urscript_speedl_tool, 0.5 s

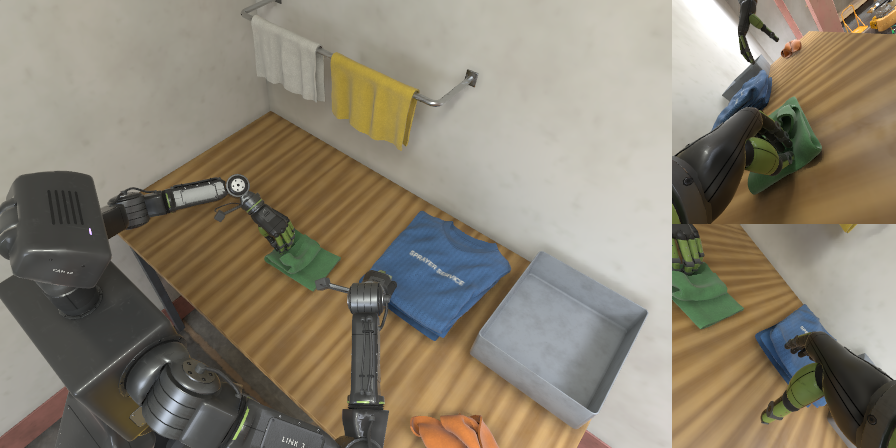R 81 984 582, 0 100 3, 34 -3 94, 96, tips 15 -12 123, 21 106 124, 4 106 125, -13 107 122, -27 102 103. L -170 1096 830, 22 96 -17, -77 28 57, 4, tips 15 -37 124, 21 -57 125, 4 -57 125, -12 -57 122, -28 -59 109. Base. Camera 1924, 0 76 65, 100 0 0

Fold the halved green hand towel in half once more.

speedl(in_tool([0.000, 0.000, 0.000, 0.00, 0.00, 0.00]), a=5) # right
rq_move(1) # right
set_thumb([0.000, 0.000, 0.000]) # right
set_index([0.000, 0.000, 0.000]) # right
set_middle([0.000, 0.000, 0.000]) # right
set_ring([0.000, 0.000, 0.000]) # right
set_little([0.000, 0.000, 0.000]) # right
speedl(in_tool([0.000, -0.001, -0.003, 0.00, 0.00, 0.00]), a=5) # left
rq_move(242) # left
set_thumb([-0.002, -0.001, -0.001]) # left
set_index([0.000, 0.000, 0.000]) # left
set_middle([0.000, 0.000, 0.000]) # left
set_ring([0.000, 0.000, 0.000]) # left
set_little([0.000, 0.000, 0.000]) # left
set_base([0.000, 0.000, 0.000])
